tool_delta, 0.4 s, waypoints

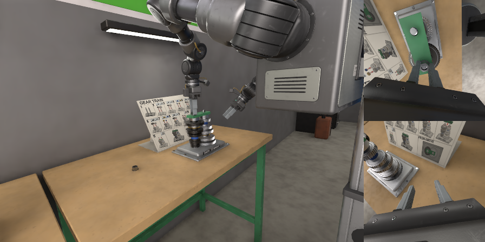R 258 225 1087, -71 71 1, 0 0 100, 51. L 49 151 872, 0 100 0, 29 0 -96, 21. Base. Camera 358, -1 22 98, 100 6 0

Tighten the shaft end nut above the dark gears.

R500500500 L499500500500500529479 B500500500
